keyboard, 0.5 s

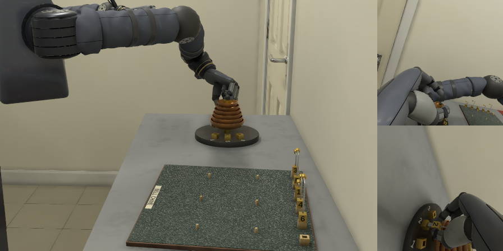R 116 433 1592, 0 81 -59, 100 -3 -5, 2, tips 15 34 124, 16 58 126, 6 45 63, -10 42 56, -22 41 51. L -112 180 1672, 31 36 -88, -93 33 -19, 11, tips 15 -28 124, 15 -65 126, 6 -43 74, -10 -40 67, -21 -39 59. Base. Camera 491, 0 29 96, 100 0 0

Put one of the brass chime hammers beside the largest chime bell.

R> f2 x2
